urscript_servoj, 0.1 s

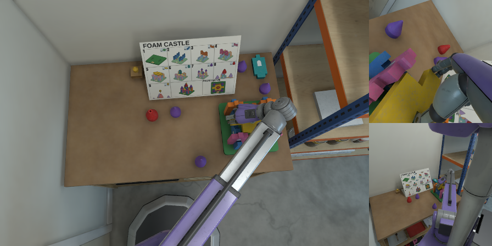R joints 66 89 212 35 -105 -134, 400 -544 964, 21 -9 -97, 38 92 0, 79, tips 15 -1 122, 24 93 122, 6 93 123, -8 28 64, -17 31 57. Torso joints 680. Base. Camera 216 -198 2004, 25 -12 -96, -44 -90 0
servoj([1.1561, 1.5481, 0.212, 0.6175, -1.8375, -2.3359])
rq_move(39)
set_thumb([0.015, -0.001, 0.122])
set_index([0.024, 0.093, 0.122])
set_middle([0.006, 0.093, 0.123])
set_ring([-0.008, 0.028, 0.064])
set_little([-0.017, 0.031, 0.057])
set_torso([0.680])
set_base([0.000, 0.000, 0.0000])

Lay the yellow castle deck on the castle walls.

servoj([1.1560, 1.5272, 0.211, 0.6134, -1.8196, -2.3483])
rq_move(80)
set_thumb([0.016, 0.011, 0.122])
set_index([0.023, 0.083, 0.123])
set_middle([0.006, 0.089, 0.123])
set_ring([-0.009, 0.029, 0.063])
set_little([-0.016, 0.031, 0.058])
